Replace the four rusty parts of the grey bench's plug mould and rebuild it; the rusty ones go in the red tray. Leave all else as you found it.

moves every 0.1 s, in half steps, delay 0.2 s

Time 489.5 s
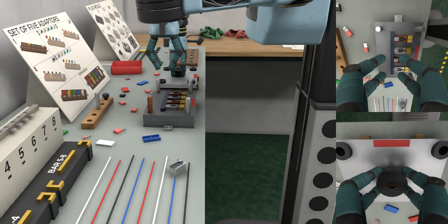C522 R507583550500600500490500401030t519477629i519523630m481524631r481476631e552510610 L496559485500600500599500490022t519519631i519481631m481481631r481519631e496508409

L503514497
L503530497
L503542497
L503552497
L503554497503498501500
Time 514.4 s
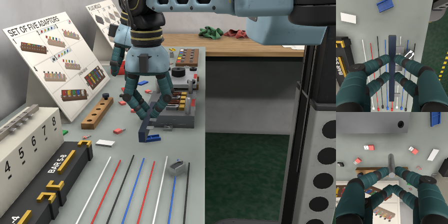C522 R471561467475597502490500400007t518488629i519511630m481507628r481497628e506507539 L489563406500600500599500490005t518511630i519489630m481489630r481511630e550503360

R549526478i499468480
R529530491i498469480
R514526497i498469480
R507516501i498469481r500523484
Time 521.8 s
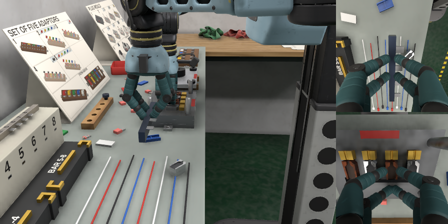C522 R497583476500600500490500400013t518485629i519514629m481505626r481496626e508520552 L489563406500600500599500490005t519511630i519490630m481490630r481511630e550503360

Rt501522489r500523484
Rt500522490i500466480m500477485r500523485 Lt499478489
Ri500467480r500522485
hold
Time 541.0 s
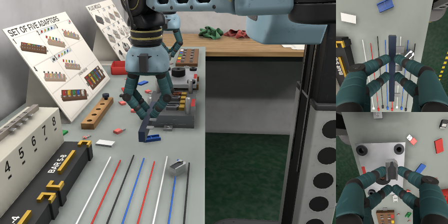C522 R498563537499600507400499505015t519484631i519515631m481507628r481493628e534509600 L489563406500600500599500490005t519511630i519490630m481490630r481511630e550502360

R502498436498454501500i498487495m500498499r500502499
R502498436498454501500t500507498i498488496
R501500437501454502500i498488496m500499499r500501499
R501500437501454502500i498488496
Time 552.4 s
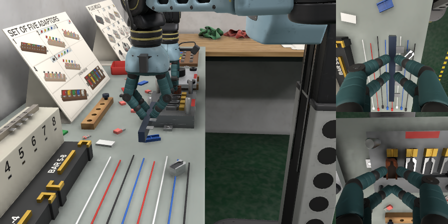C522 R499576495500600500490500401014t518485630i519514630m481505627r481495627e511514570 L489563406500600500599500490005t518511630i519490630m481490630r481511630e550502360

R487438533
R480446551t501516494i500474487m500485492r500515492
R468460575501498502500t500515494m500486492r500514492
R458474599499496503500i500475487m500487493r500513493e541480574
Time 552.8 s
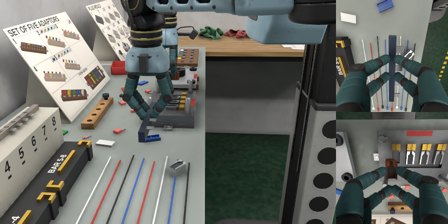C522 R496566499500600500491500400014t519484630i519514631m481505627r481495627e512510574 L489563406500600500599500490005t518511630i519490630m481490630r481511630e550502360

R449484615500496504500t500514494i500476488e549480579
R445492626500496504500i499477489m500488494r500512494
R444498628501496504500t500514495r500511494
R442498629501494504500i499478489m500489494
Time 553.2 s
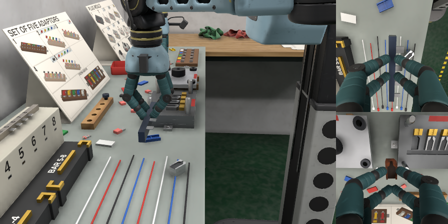C522 R488562517498600499493499400014t519484630i519514631m481505627r481494627e520507587 L489563406500600500599500490005t518511630i519490630m481490630r481511630e550503360

R442500629
R443500631501496504500
R443500631501496504500t500513495i499479490m500490495r500510495
R443498631502496506500i499479490
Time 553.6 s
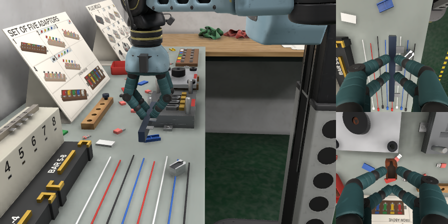C522 R478563538496600499496499400014t519484630i519514630m481505627r481494627e529506597 L489563406500600500599500490005t518511630i519490630m481490630r481511630e550503360

R442498629502494506500t500512495i499480490m500491495r500509495e528492521
R442500629e521492515
R442500629501496504500e512494508
R442498629501496504500e506496504
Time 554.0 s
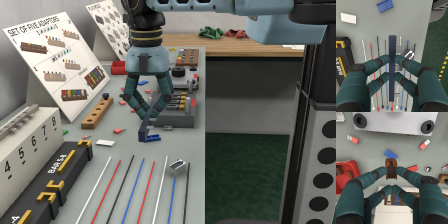C522 R467563560494600499499499400014t519484630i519514630m481506627r481494627e535505602 L489563407500600500599500490005t518511630i519490630m481490630r481511630e550503360

R442498629502496506500
R442498629502494506500t500513495i499479490m500489495r500511495
R443500626502494506500 Lt501477488i499537473
R446506619
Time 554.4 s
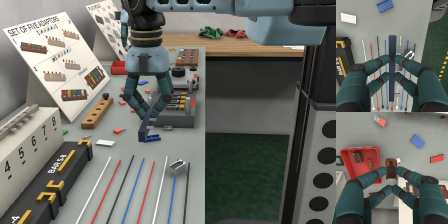C522 R457563581492600499502499400014t519484630i519514630m481506627r481494627e536505602 L489563407500600500599500490005t518511630i519490630m481490630r481511630e550503360

R455522598501496504500
R466540576501498504500
R476558548t500512495i499480491m500491495r500509495
R488570529i499481491
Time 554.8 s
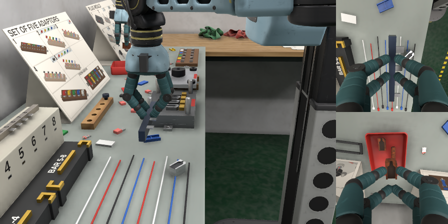C522 R449566599491600499504499400014t519484630i519514630m481506628r481494627e531507598 L489563407500600500599500490005t519511630i519490630m481490630r481511630e550503360

R496576510i499481491
R499578503t500511496i499481492r500508496e485530480
R502572499i499481491r500509495e491522482
R502562499t500512496i499480491
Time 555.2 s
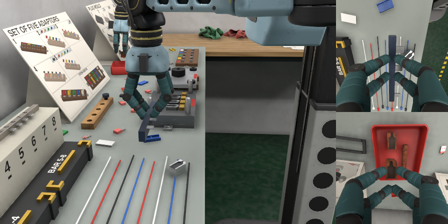C522 R447578603490600499504499400014t519484630i519514630m481506627r481494627e528512595 L489563407500600500599500490005t519511630i519490630m481490630r481511630e550503360

R504546499i499480490
R504532499i499480490
R504516499i499480491
Ri499481491
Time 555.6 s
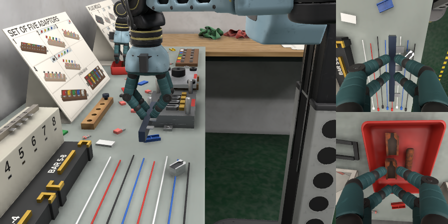C522 R447587603490599499504500400014t519484630i519514630m481506627r481494627e527515593 L489563407500600500599500490005t519511630i519490630m481490630r481511630e550502360

Ri498481492r500508496
Ri498482492m500492496
Ri498482492
Ri498482492
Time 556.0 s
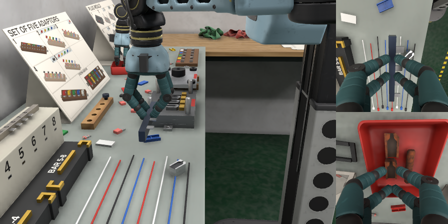C522 R447588603490599499504500400014t519484630i519514630m481506627r481494627e526515593 L489563407500600500599500490005t519511630i519490630m481490630r481511630e550502360

Rt500511496i498482492
Ri498482492
R502498499i498482492m500493496r500507496
Ri498482492
Ri498482492
R504498499i498482492m500492496r500508496
Rt500512495i498481491
Ri498481491m500491496r500509496
Ri498481491
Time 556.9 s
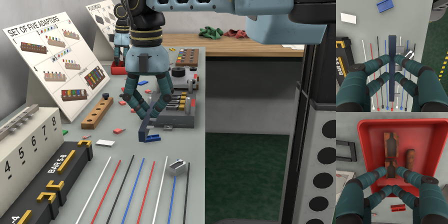C522 R447588603490599499504500400015t519484630i519514630m481506627r481494627e526515593 L489563407500600500599500490005t519511630i519490630m481490630r481511630e550502360

Rt500506498i499490496m500495498r500505498
Rt500500501i500499500m500500499r500500499
Rt500498500i500502500m500502500r500498500
Rt500497500i500503500m500503500r500497500
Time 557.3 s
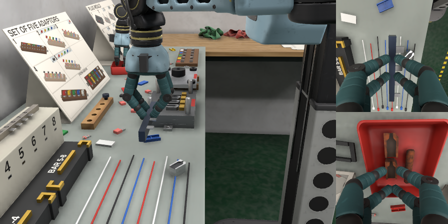C522 R447588603490599499504500400015t519484630i519515631m481506628r481494627e526515593 L489563407500600500599500490005t519511630i519490630m481490630r481511630e550502360

hold
hold
Rt500501500i500501500m500506501r500495501
Rt500501500i500501500m500508502r500493502
R502494499i500501500m500508503r500492503
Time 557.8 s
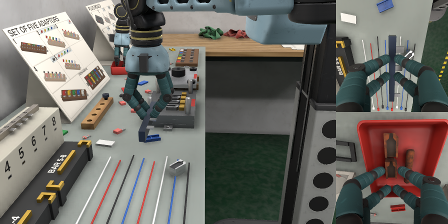C522 R447588603490599499504500400021t519480631i519518631m481509628r481491628e526515593 L489563407500600500599500490005t519511630i519490630m481490630r481511630e550502360

R502486499i500501500m500506502r500493502
R504468499t500499501m500504502r500496502
R504448500t500499500r500497501
R505432496m500502501
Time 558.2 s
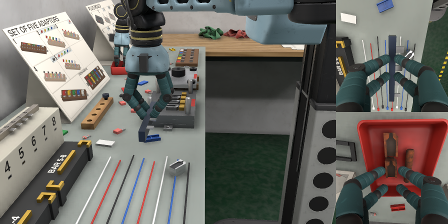C522 R447587603490599500504500400021t519481631i519519631m481517630r481483630e527515593 L489563407500600500599500490005t519511630i519490630m481490630r481511630e550502360

R508424493
R510424481
R515426472
R522432452
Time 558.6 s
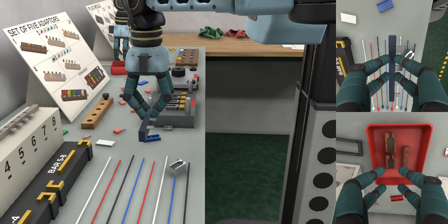C522 R447576602490599500504500400023t519480631i519519631m481519631r481481631e529510596 L489563407500600500599500490005t519511630i519490630m481490630r481511630e550502360

R531442432
R539456409e525480520
R547472393
R550486389
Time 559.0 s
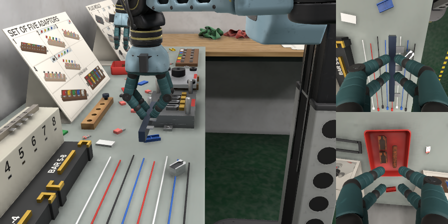C522 R451565593489599500504500400023t519480631i519519631m481519631r481481631e534506600 L489563407500600500599500490005t519511630i519490630m481490630r481511630e550502360

R546496400
R536500419
R524502443
R516500465
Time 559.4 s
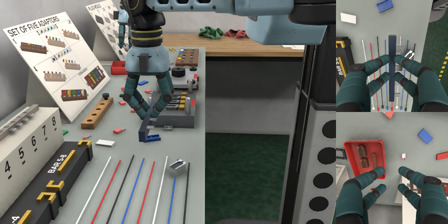C522 R458563576489599500504501400023t519480631i519519631m481519631r481481631e536506602 L489563406500600500599500490005t519511630i519490630m481490630r481511630e550503360

hold
hold
R504500499
hold
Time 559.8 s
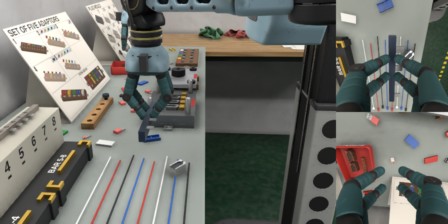C522 R460563570490599500504500400023t519480631i519519631m481519631r481481631e536506602 L489563407500600500599500490005t519511630i519490630m481490630r481511630e550503360

hold
B500503500
B500511500
B500523500
B500536500
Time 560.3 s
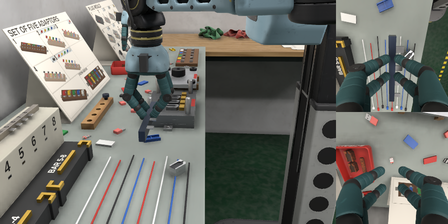C522 R460563569490599499504499400023t519480631i519519631m481519631r481481631e536506600 L489563406500600500599500490005t519511630i519490630m481490630r481511630e550503358

B499547501
B499555501
B499560501
B500562500
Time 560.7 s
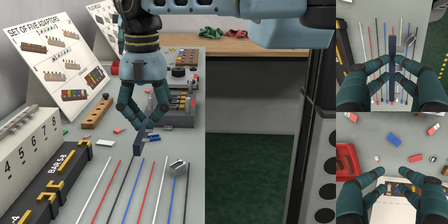C522 R459563550490599499505500400023t519480631i519519631m481519631r481481631e534506582 L487563387500600500600500490005t519511630i519490630m481490630r481511630e548503340

B499562500
B499559500
B499553501
B500544501
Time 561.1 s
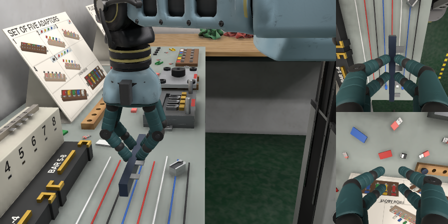C522 R456563524490599499504500400023t519480631i519519631m481519631r481481631e532506556 L485563361500600500600500490005t519511630i519490630m481490630r481511630e546503314

B500534500
B500523500
B500511500
hold
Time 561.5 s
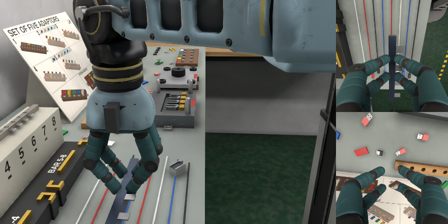C522 R455563508490599500505500400023t519480631i519519631m481519631r481481631e530506541 L484563345500600501600500490005t519511630i519490630m481490630r481511630e544503299

hold
hold
hold
hold
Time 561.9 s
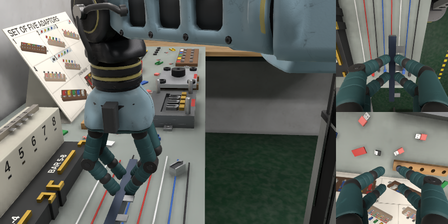C522 R455563509490599499505500400023t519480631i519519631m481519631r481481631e530506540 L484563345500600500600500490005t519511630i519490630m481490630r481511630e545503298

R506498489500498500500t500496500i500505500m500505500r500495500
R512500482500496500500
R519500462500492500500
R527500439501488497500
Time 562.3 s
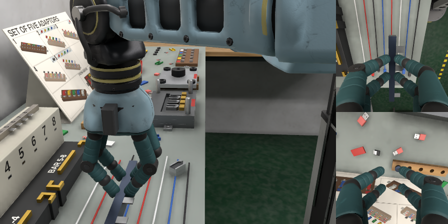C522 R455563506490599499506500400028t519478631i519522631m481522631r481478631e530506540 L484563345500600500600500490005t519511630i519490630m481490630r481511630e545503298

R537500410501482497500
R547500386501478497500
R555500368501476497500
R559500358500474496500e455502464
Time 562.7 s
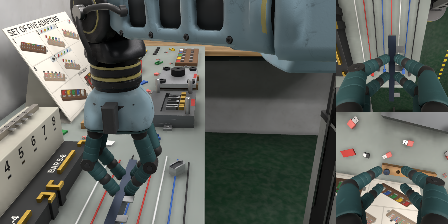C522 R461563493491600499514501401031t519476631i519524631m481524631r481476631e528506539 L484563345500600500600500490005t519511630i519490630m481490630r481511630e545503298

R561500352500472496500e443498450
R561500352500470496500
R562500350500470496500
R562500350500470496500
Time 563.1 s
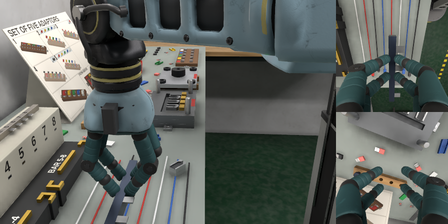C522 R470563469493600499530502405031t519476631i519524631m481524631r481476631e519507531 L484563345500600500600500490005t519511630i519490630m481490630r481511630e545503298

R562500350500470496500
R562500350500472496500
R563500352500472496500e443502385
R563500352500472496500
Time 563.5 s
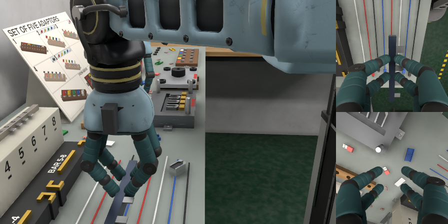C522 R480564443496600500546502411031t519476631i519524631m481524631r481476631e508508516 L484563345500600500600500490005t519511630i519490630m481490630r481511630e545503298

R563498352499470496500
R561500352499470496500
R558506360499472496500
R552514373499476498500
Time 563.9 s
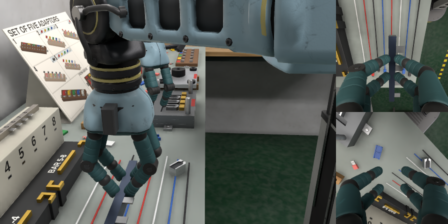C522 R491564418498600500560501420031t519476631i519524631m481524631r481476631e501508494 L484563345500600500600500490005t519511630i519490630m481490630r481511630e545503298

R543530399499480498500
R533546426499486498500
R521560455498490501500
R513564473e508522471
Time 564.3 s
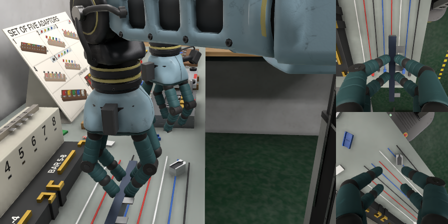C522 R498568399500600501570501428031t519476631i519524631m481524631r481476631e501511475 L484563344500600500600500490005t519511630i519490630m481490630r481511630e544503298

R506556489
R503542497
R503524501
hold
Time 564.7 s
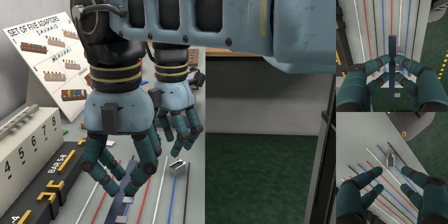C522 R500578395500600501571501430031t519476631i519524631m481524631r481476631e502515471 L484563345500600500600500490005t519511630i519490630m481490630r481511630e544503298

hold
hold
hold
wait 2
R501498504
